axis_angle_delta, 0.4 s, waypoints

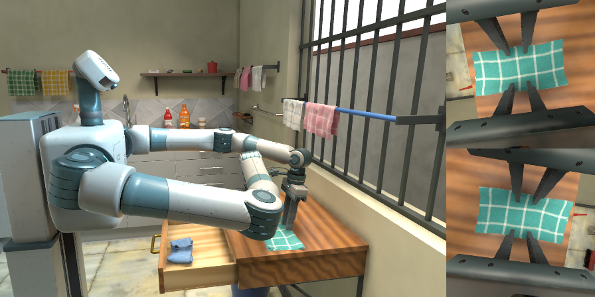R 603 34 844, 17 -1 -99, -1 -100 0, 34. L 703 31 844, -14 0 -99, 0 100 0, 33. Base. Camera 307 -906 1372, 16 96 -23, 99 -16 -1

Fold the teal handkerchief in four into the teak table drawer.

right position: 0.0 -0.1 -0.9
left position: -0.1 0.0 -1.1; rotation: -0.40 -0.91 0.07 0.1
base: 0.0 0.0 0.0
